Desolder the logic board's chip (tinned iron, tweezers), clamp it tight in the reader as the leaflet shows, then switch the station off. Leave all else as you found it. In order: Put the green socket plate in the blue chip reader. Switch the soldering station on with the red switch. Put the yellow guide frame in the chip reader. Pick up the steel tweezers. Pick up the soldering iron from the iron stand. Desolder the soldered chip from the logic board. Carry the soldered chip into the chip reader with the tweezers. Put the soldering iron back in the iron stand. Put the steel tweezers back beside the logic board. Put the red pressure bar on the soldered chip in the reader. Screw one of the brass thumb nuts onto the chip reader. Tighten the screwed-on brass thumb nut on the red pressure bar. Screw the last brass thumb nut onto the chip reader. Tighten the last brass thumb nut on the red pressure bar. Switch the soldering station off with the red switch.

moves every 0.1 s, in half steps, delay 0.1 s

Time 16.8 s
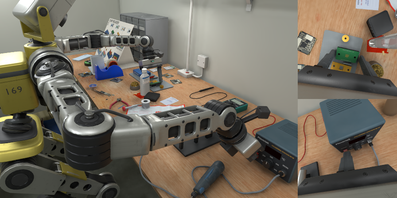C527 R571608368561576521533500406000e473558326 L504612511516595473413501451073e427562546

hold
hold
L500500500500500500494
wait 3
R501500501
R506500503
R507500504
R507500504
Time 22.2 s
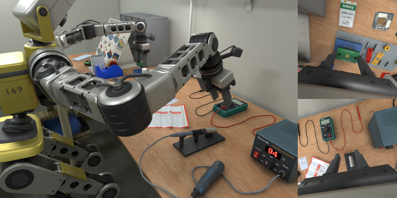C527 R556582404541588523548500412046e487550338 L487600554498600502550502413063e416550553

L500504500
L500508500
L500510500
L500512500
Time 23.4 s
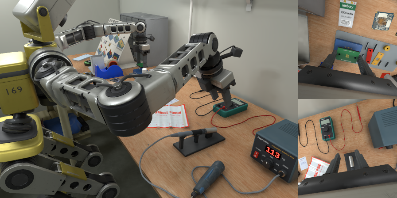C527 R556582404541588523548500412046e487550338 L487601554499600501550502413063e416551553

L499502501501500501500
L499504501
L500510500
L500514500
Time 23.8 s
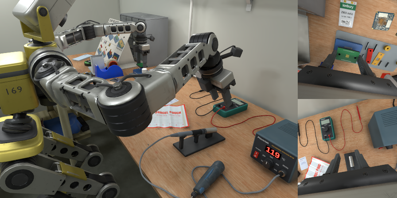C527 R556582404541588523548500412046e487550338 L487601554499600502550502413063e416551553

L499518501
L499522501
L499526501
L501500501
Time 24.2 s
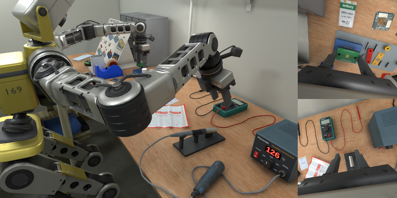C527 R556582404541588523548500412046e487550338 L487601554499600502550502414064e416551553

L500498500
L501496499500500500500
hold
hold
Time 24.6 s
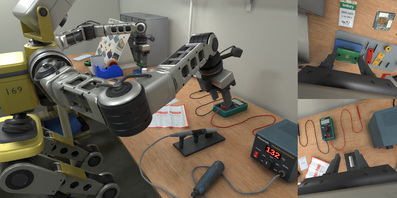C527 R556583404541588523548500412046e487550338 L487601554498600502550502413063e416551553

L500500500
hold
L499504501
L500508500
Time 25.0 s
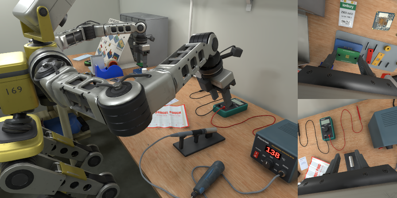C527 R556582404541588523548500412046e487550338 L487601554498600501550502413063e416551553

L500508500
L500510500
hold
hold
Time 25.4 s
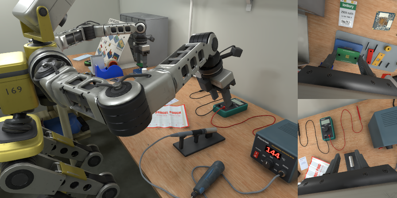C527 R556582404541588523548500412046e487550338 L487602554499600501550502413063e416552553

L499508499
hold
L499510501
hold
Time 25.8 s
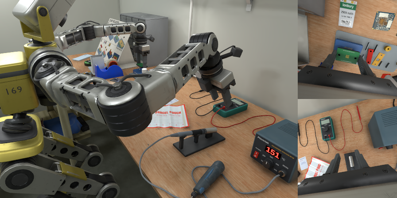C527 R556582404541588523548500412046e487550338 L487602554499600501550502414063e416552553

L501508501
hold
hold
L501510499
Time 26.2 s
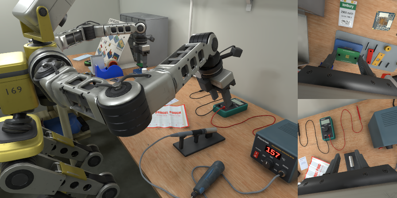C527 R556582404541588523548500412046e487550338 L487602554499600501550502413063e416552553

hold
L500508497
L497508497
hold
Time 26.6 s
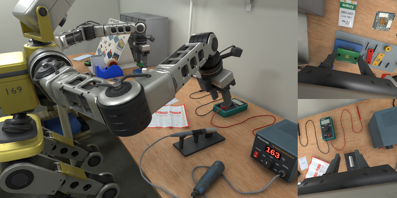C527 R556582404541588523548500412046e487550338 L487602554499600501550502414063e416552553

L497510500
L496508502
L494508503
L494510503
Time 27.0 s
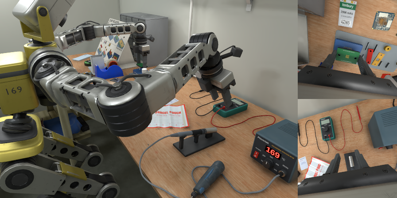C527 R556582404541588523548500412046e487550338 L487602554499600501550502414063e416552553

L500506503
hold
L501504501
L500508500
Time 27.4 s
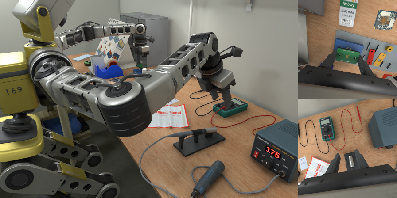C527 R556582404541588523548500412046e487550338 L487603554498600501550502413063e416552553

L500510500500500500500
L501508501
L500508500
L500508500500500500500
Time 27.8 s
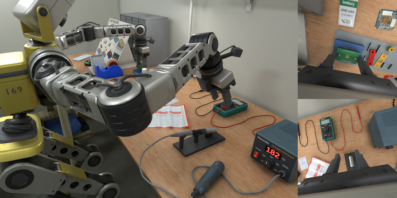C527 R556582404541588523548500412046e487550338 L487605554498600501550502413063e416553553

L500508500
L500508500
L500508500
L500508500
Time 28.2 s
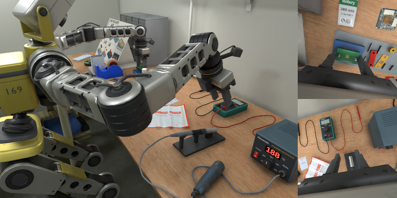C527 R556582404541588523548500412046e487550338 L487607554498600501550502413063e416554553

L500508500
L499508501
L499508501
L500510500
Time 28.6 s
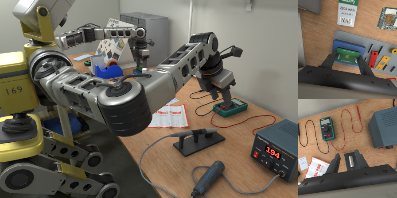C527 R556582404541588523548500412046e487550338 L487608554498600501550502413063e416555554

L500510500
L500512500
L500514500499500501500
hold
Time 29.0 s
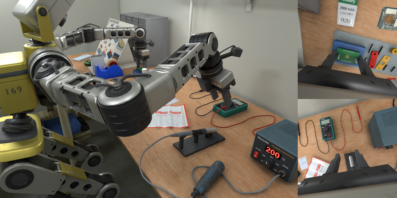C527 R556582404541588523548500412046e487550338 L487609554499600501550501413063e415555554

L499512501500502500500
L499510501500502500500
hold
L501502501500500500500
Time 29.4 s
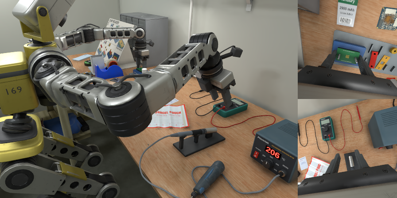C527 R556582404541588523548500412046e487550338 L487609554500600500550500413063e415555554

hold
hold
hold
hold
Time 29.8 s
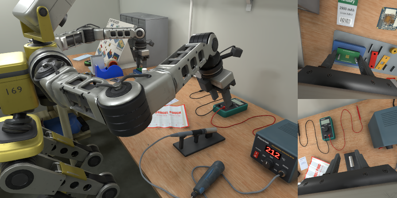C527 R556582404541588523548500412046e487550338 L487609554500600500550500413063e415555554

L500502500500500500511
hold
hold
hold
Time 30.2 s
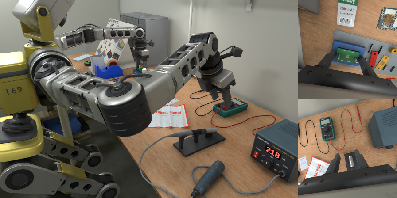C527 R556582404541588523548500412046e487550338 L487609554500600500550500413074e415555554

hold
hold
L500488500
L501472499
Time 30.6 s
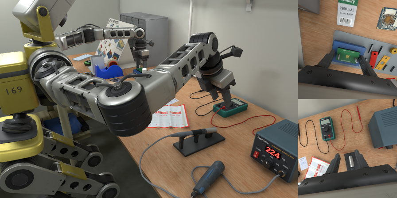C527 R556582404541588523548500412046e487550338 L487609554500600500550500413074e415555554

L505450491
L509442481500502500466
L523450455500504500500
L536470430499506501500
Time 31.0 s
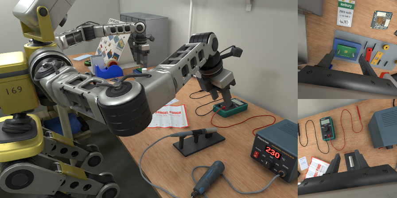C527 R556582404541588523548500412046e487550338 L488600552500600500549500413070e416552553

L545488414499508501500e555488464
L547502412499508501500e550492462
L541520418500508500500
L536534430500506500500
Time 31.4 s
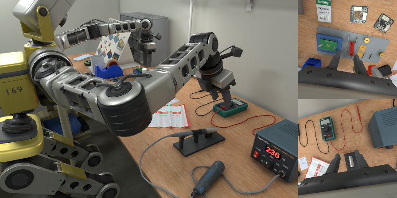C527 R556582404541588523548500412046e487550338 L497596535499600499544500410040e426549546

L525540450499506501500
L515534470
L505518489
L501506499
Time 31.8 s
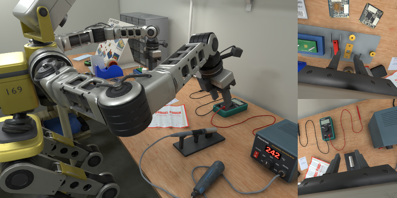C527 R556582404541588523548500412046e487550338 L502603524498600499541500409040e433553540

hold
hold
hold
hold
